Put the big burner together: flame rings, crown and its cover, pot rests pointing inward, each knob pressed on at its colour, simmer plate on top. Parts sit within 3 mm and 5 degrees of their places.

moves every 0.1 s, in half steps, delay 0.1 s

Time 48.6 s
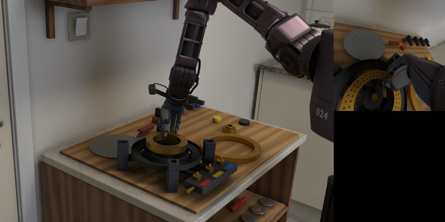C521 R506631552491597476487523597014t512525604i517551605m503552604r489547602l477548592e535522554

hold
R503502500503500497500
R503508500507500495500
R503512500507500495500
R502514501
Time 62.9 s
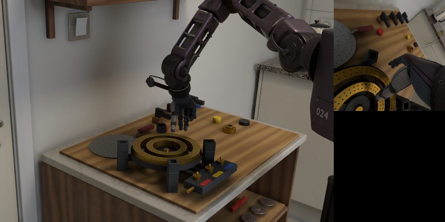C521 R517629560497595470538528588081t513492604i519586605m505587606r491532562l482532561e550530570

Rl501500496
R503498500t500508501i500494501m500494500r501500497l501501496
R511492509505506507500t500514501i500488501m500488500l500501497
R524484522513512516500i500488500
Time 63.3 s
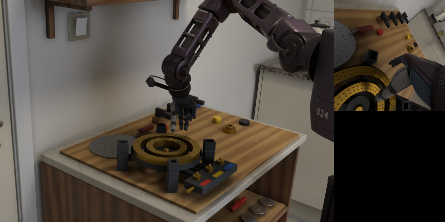C521 R517629560497596471538528588078t513494604i519584606m505586606r492533557l482533551e550530570

R543482539520520526500t500504500i501497500m500491500
R558484552527526534500t500502500i501497500m500496500
R571490568531530535500t500505500i500499500m500500499
R580496577534532535500t500515499i499493500m500497499r500500498l500500498
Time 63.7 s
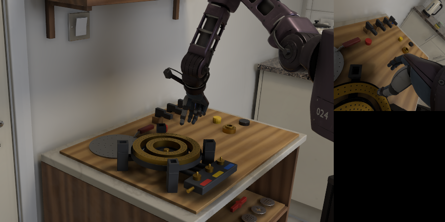C521 R526626570475596487546523586060t513503605i520576606m505576606r492533556l482533550e554521568

R581502581532532528500t500505500i500499500r500500499l500500499
R580508582529530518500t500496500m500498500
R578512585522526505500r500500501l500500501
R576516587515524494500
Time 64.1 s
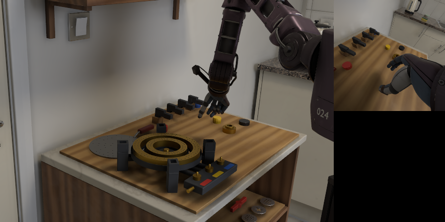C521 R541627587459590513560515579053t513508605i520574606m505574605r492533555l482533549e560521570

R574522587504522483500
R573528584494522475500
R566532578488520470500
R556536571484518469500
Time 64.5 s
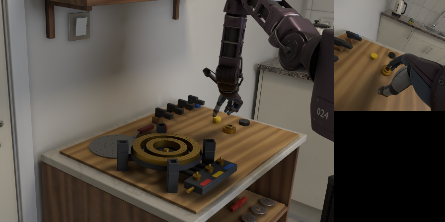C521 R557632606473594519572506569057t513505604i520574606m505574605r492533556l482533550e559524571

R540534553484514475500
R525528533488510483500
R513516513493506489500
R506506502
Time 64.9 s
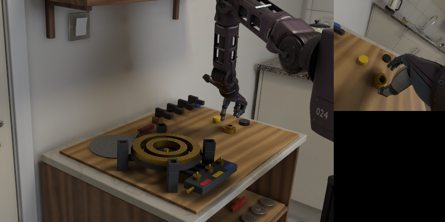C521 R565639615490599511579501561057t513505604i520574606m505574605r492533556l482533550e552532572

R501502498
hold
hold
hold
R501498496
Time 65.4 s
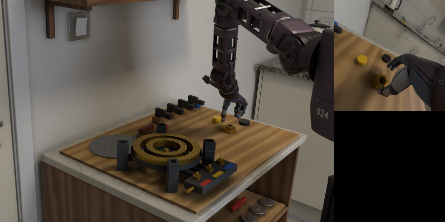C521 R565640616491599511579500561057t513505604i520574606m505574605r492533556l482533550e551534572

R501502496
R501520496
R499540494501500498500t500505500i500496500m500495500
R499548494
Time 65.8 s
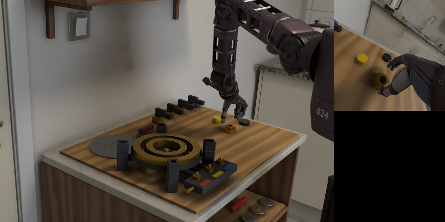C521 R565642616491599511579500561057t513505604i520574606m505574605r492533556l482533550e551535572

R500540497t500505500m500495500
R500524497t500505500i500496500m500495500
Rt500504500i500496500m500495500
R501500496t500504500i500496500m500498500
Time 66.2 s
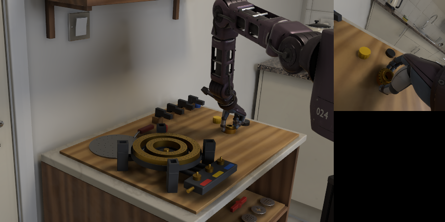C521 R565649616492599511579500561045t513511605i520569606m505568605r492533556l482533550e551543574

Rt500499500i500495500m500501500
Rt500501500i500499500m500499500
Rt500508499i499497499m500496499r500500499l501500499
Rt501516498i499494499m500492499r500500498l501500498
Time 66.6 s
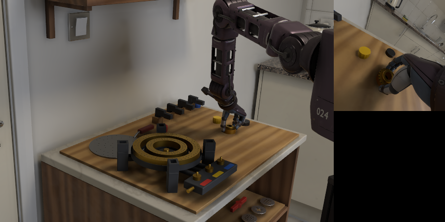C521 R565649615492599511579500561045t513510605i520566606m505567605r492533555l482533550e551543574

Rt501520497i499491499m500491498r500500497
R500496497t501518497l501500498
R500480497t501519497i499490499m500490498r500500498l500500498
R498460496r500500498l500500498
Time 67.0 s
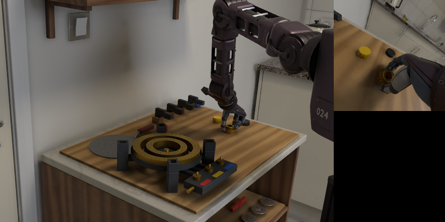C521 R565649615492599511579500561041t513512604i520566606m505566605r492533553l483533548e551543574

R489448481502496501500r500500498l500500498
R476442463500490500500
R458444438500486500500r500500498l500500498
R443446418500484500500
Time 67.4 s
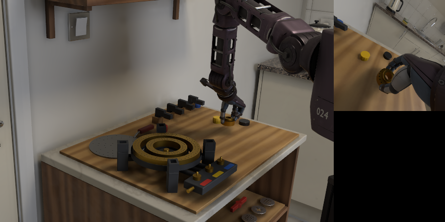C521 R563640612491599511577500563041t513512605i520565606m505566605r492533551l482533546e551534572

R431452407500482500500
R428458401500480500500r499501498l500501499
R428466401500480500500
R426472400500480500500
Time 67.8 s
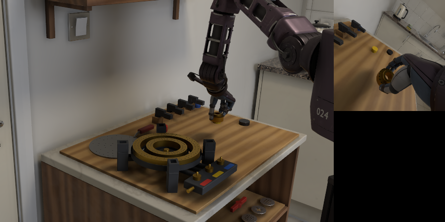C521 R548630592490599510568499574041t513512605i520565606m505566605r492534548l482534544e551523567

R425478399499482502500
R426482397499482502500
R425486396499482502500r500501499l500501499e471526495
R425490396500480500500e449524477
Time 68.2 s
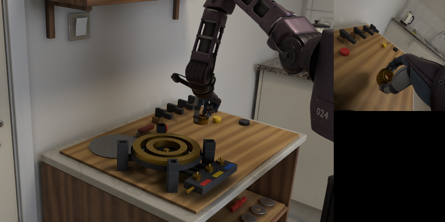C521 R533625573488599509557499582041t513512605i520565606m505566605r491534548l482534544e549522565

R423496395500480500500e426516451
R423502397499482502500e414504426
R428510401499482502500e412500409
R436518410497482500500e425510417
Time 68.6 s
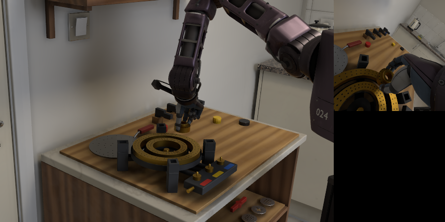C521 R520625555488599508548499588041t513512605i520565606m505566605r491535547l482535543e536526556

R452522428497486500500
R468520454497492500500
R483514476499496502500
hold
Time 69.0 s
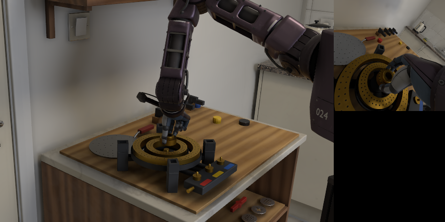C521 R510629540487599506539499592041t513512605i520565606m505566605r491535547l482535543e524529543

R500500497499498502500
hold
hold
hold
hold
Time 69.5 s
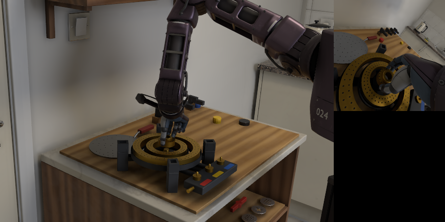C521 R508629539487599505538500593041t513512605i520565606m505566605r491535547l482535543e523529542

hold
R503498500
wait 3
R503510500501500498500
R503522500501500496500
R503526500
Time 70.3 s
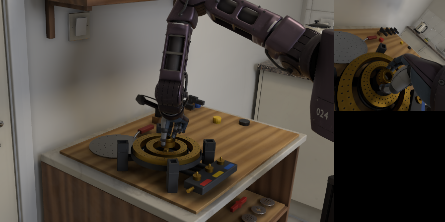C521 R509631539487599506538499593041t513512605i520565606m505566605r491535547l482535543e522530542

R503522500t501515498i500493499m500493498r500501500
R503508500t500505500i500498500m500498500
R501496498t500499500i500501500m500501500r500499500
R501492498t500497500i499503500m500503500r500499500
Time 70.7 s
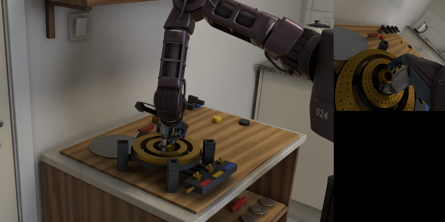C521 R509635540489599506538499593043t513511605i520566606m506566606r492536547l482535543e521534541

Rt500495500i500505500m500505500
Rt500496500i500505500m500505500r500500503l500499503
Rt500498500m500503500r500499503
Rr500499506l501498505
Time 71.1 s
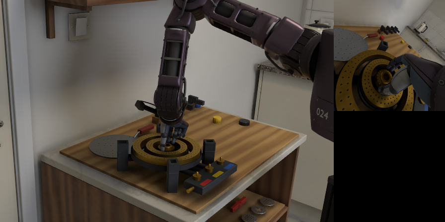C521 R509634540489599506538499593052t513507605i520571606m506571605r492534549l482534544e521533541

Rl500500503
Rl500500502
R501488498r500500502l500500501
R501470498l500500501
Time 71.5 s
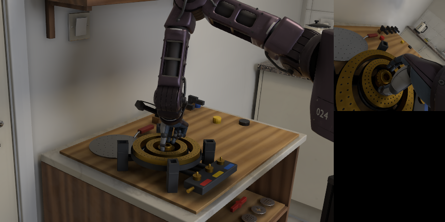C521 R509634540489599506538499593052t513507605i520572606m506571605r492533554l482534548e521533541

R508460506500502503500t500503500i500499500m500498500l501499502
R521466522503508505500t500509499i499496499m500495499r500501500l501500500
R539476541507514511500t500503500i500499500m500498500r500500501l501500501e526470518
R556482565507522516500t500498500m500501500r500500501l500500501e529464515
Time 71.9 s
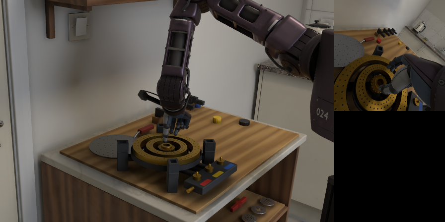C521 R511627543486599507541499591045t513512604i520569605m506568605r492534555l482533549e525528544

R570486582511526519500e534468525
R579492594512530520500e538480536
R583498598513532518500e537490537
R582500599513532516500e533494532
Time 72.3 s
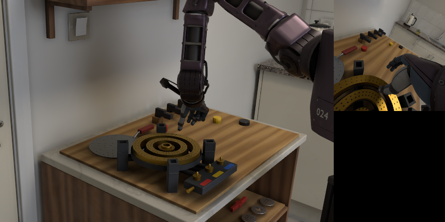C521 R524625560476595517557500582050t513508605i520571606m506570605r492533556l482533550e531522549

R580502598513532513500e529498531
R580504598511532509500e524502527
R579506597508532506500e520506523
R578508598506532505500e518510522
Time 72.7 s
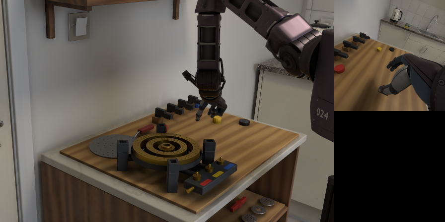C521 R538626578473592528572500570050t513508605i520571606m506570605r492533556l482533550e538521556

R575510598504532501500e515516523
R576512600503532500500e510522523
R578514598500532497500
R576516597495530496500
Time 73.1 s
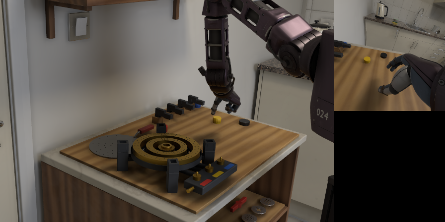C521 R556628601479591536587500549050t513508605i520571606m506570605r492533556l482533550e541524560

R573520594491530495500
R570522592491530495500
R564522587493528497500
R563528584490526497500
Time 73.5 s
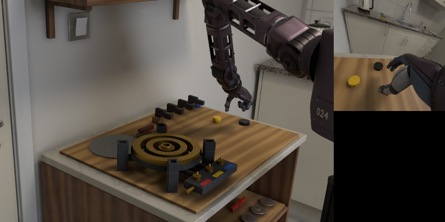C521 R571633621489593534595500530050t513508605i520571606m506570605r492533556l482533550e541533565

R559534573487524497500
R544534553488520498500
R525526530493514499500
R511514512
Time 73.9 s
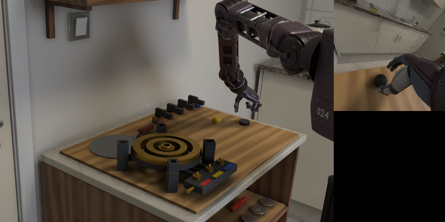C521 R582639635495596528599500515050t513508605i520571606m506570605r492533556l482533550e552544575

R503504503498502499500
hold
hold
hold
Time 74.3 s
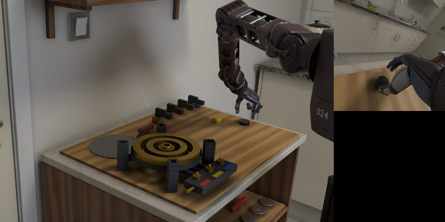C521 R582640636496596527599500513050t513508605i520571606m506570605r492533556l482533550e553548576

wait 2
R497498495
hold
R497498495
hold
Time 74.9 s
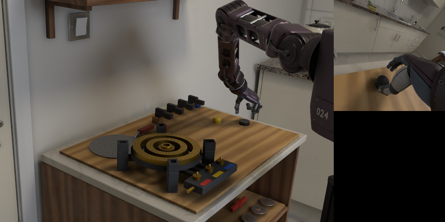C521 R582641636496596527599500513050t513508605i520571606m506570605r492533556l482533550e553548576

hold
R500500497
R500518497
R500538497t500505500i500496500m500495500
R498548496
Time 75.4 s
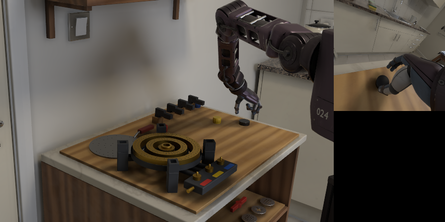C521 R582642636496596527599500513050t513508605i520571606m506570605r492533556l482533550e553549576

R498542496i500496500m500495500
R499524494t500504500i500495500m500495500
R501508496t500504500i500495500m500495500
Rt500504500i500494500m500495500
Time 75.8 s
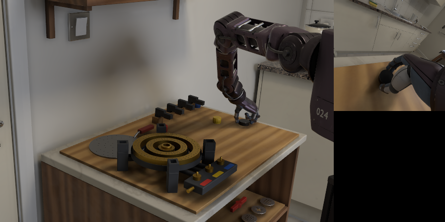C521 R582650636496596527599500513040t513513605i520566606m506565605r492533556l482533550e553557577

Rt500499500i500494500m499500500
Rt500505499i499497499m500498499
Rt501512498i499496499m500495499r500500498l500500498
Rt501518497i499494498m500493498l501500498
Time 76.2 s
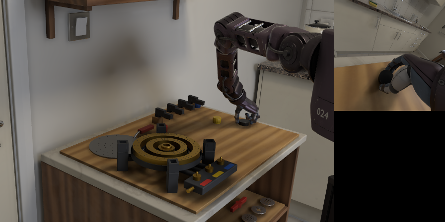C521 R582650636496596527599500513038t513512605i520561606m505563605r492533556l482533550e553557577

R498488496t501516497r500500497
R498470496t501516497i499491498m499491498l501500498
R494454488502498501500t501515497r500500498
R484448472502494501500r500500498l500500498
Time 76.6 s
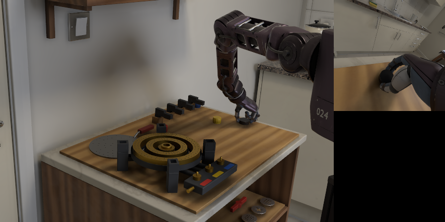C521 R582648636496596527599500513035t513515604i520562605m505563605r492533553l483533548e553554576

R466448450500488500500
R445450428500482500500r500500498l500500498
R430456411500478500500e467422461
R425462402500476500500r500500498l500500498
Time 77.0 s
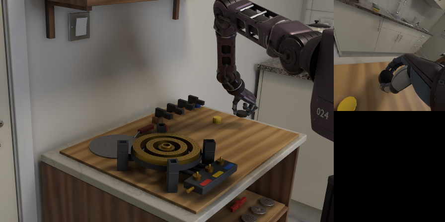C521 R576638627494596527598500521035t513515604i520562605m505562605r492533551l482533546e550540573

R425468399500478500500
R426474397500478500500
R425478399500478500500r500501499l500501499
R423480397500476500500
